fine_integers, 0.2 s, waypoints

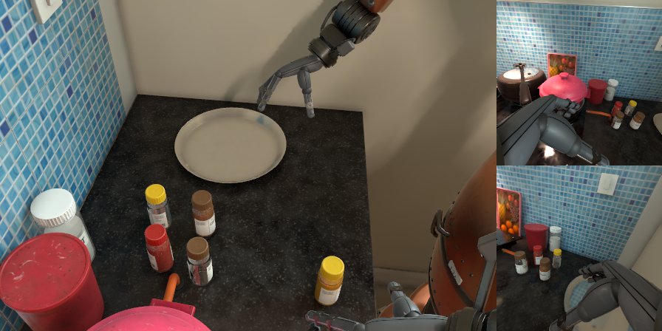R 525 -175 201, 6 60 -80, 100 -8 2, 81, tips 13 -10 103, 18 89 104, 3 90 105, -11 90 102. L 421 292 305, 31 -71 -63, -88 -47 8, 81, tips 13 10 103, 18 -89 104, 3 -89 105, -11 -90 102. Camera 505 552 771, 9 -70 -71, -99 -13 0
52550,-17512,20138,-19347,-17969,-6640,8060,1253,-1035,10329,1774,8898,10428,330,8962,10528,-1055,8989,10218,42118,29193,30476,21305,-12265,9400,8060,1259,1026,10333,1775,-8897,10428,335,-8946,10527,-1057,-9014,10208

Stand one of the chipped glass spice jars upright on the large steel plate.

57974,-12357,18227,-19890,-18171,-5309,8060,1251,-1032,10330,1776,8897,10428,329,8961,10529,-1056,8988,10219,42130,29228,30464,21295,-12265,9401,8060,1259,1026,10333,1775,-8897,10428,336,-8946,10527,-1057,-9014,10208
